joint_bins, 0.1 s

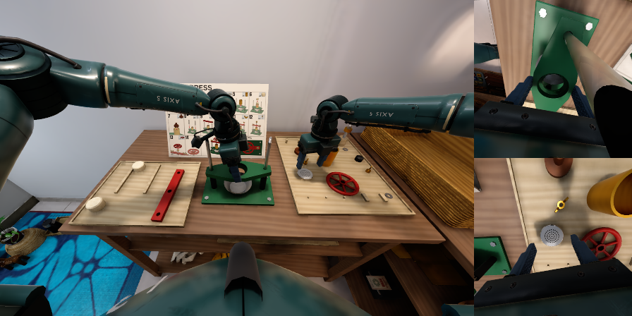R joints 106 40 -120 85 -76 73 29, 528 -248 69, 0 -1 -100, 19 -98 1, 69. L joints 110 18 -115 93 -66 61 -24, 461 9 109, 0 -20 -98, 100 1 0, 76. Torso joints 290. Base. Head 2 42. Camera 113 2 465, 74 2 -67, 3 -100 0

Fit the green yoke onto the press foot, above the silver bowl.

128 128 128 128 128 128 128 159 128 128 128 128 128 128 128 153 128 128 128 128 128 128
